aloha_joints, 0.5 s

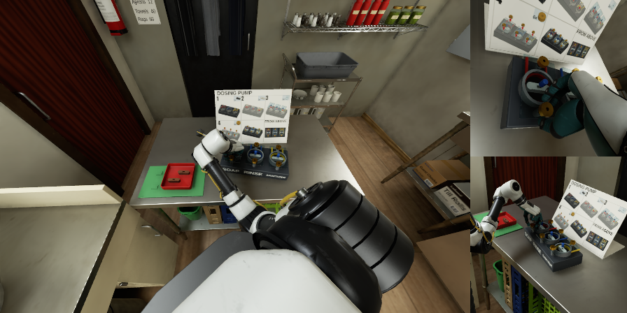R joints 14 3 102 -33 -103 64, 431 -347 104, 0 1 -100, 25 -97 -1, 25, tips 14 27 124, 23 67 126, 5 66 125, -10 42 56, -22 42 51. Torso joints 444. Base. Head -40 50. Camera 51 -52 682, 49 -41 -77, -64 -77 0
[0.242, 0.060, 1.781, -0.571, -1.792, 1.114, 0.26, 0.014, 0.027, 0.124, 0.023, 0.067, 0.126, 0.005, 0.066, 0.125, -0.010, 0.042, 0.056, -0.022, 0.042, 0.051, 0.444, 0.000, 0.000, 0.000, -0.698, 0.872]

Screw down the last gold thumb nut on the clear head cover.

[-0.014, 0.476, 2.078, 0.246, -1.413, 0.427, 0.35, 0.015, 0.023, 0.124, 0.023, 0.070, 0.126, 0.006, 0.071, 0.125, -0.010, 0.041, 0.063, -0.021, 0.039, 0.058, 0.444, 0.000, 0.000, 0.000, -0.697, 0.872]
